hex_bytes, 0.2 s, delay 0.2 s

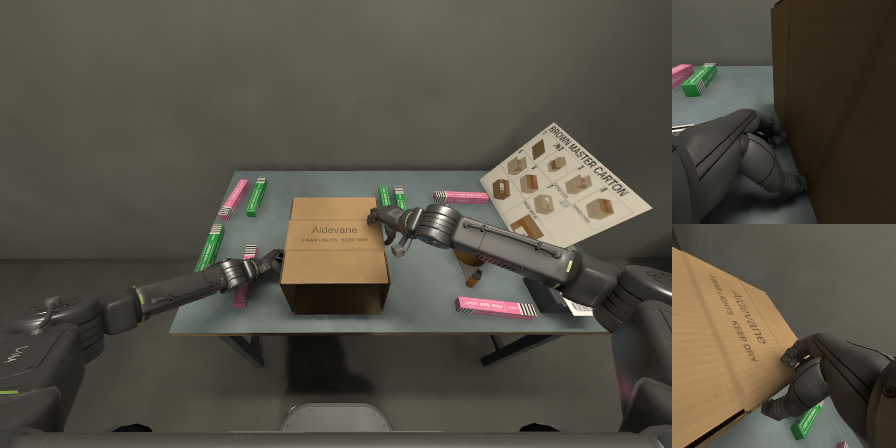R 114 517 406, -12 98 18, -52 -22 82, 57, tips 12 5 104, 18 74 105, 3 75 105, -10 74 102, -23 75 92. L -137 679 395, 68 73 0, 5 -4 -100, 55, tips 13 -6 105, 17 -73 106, 4 -73 106, -11 -74 102, -23 -76 91. Base. Head 0 50. Camera 707, 0 77 64, 100 0 0

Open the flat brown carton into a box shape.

7FD8028038008008005A08008008008008008007FC7E88018008008008008008008598697248377778775327F57A58077F283280080084580080084380080084A80B800800800800800
